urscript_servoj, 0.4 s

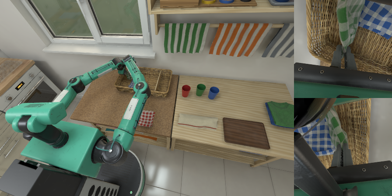R joints 94 8 -99 46 85 -68 -51, 859 -72 150, 39 1 -92, 92 3 39, 3. L joints 87 3 -88 42 71 -71 -46, 857 34 115, 39 0 -92, -92 -3 -39, 8. Torso joints 541. Base. Camera -34 -526 1038, 55 23 -80, 25 -96 -11
servoj([1.6418, 0.1335, -1.7338, 0.8024, 1.4750, -1.1908, -0.8925]) # right
rq_move(249) # right
servoj([1.5177, 0.0510, -1.5415, 0.7305, 1.2466, -1.2388, -0.8089]) # left
rq_move(235) # left
set_torso([0.541])
set_base([0.000, 0.000, 0.0000])

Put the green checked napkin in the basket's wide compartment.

servoj([1.6079, 0.1597, -1.7203, 0.8665, 1.5391, -1.2966, -0.8794]) # right
rq_move(248) # right
servoj([1.4734, 0.0794, -1.5143, 0.7863, 1.3092, -1.3497, -0.8081]) # left
rq_move(239) # left
set_torso([0.545])
set_base([0.000, 0.000, 0.0001])
